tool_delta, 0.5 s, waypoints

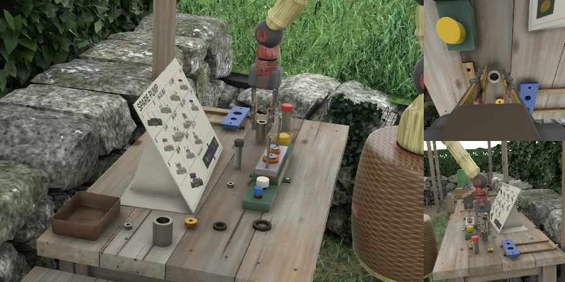R 185 743 1982, 0 100 1, -97 0 26, 30. Base. Camera 804, 2 38 93, 100 -5 0

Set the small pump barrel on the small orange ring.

R614458350500500500470 B500500500
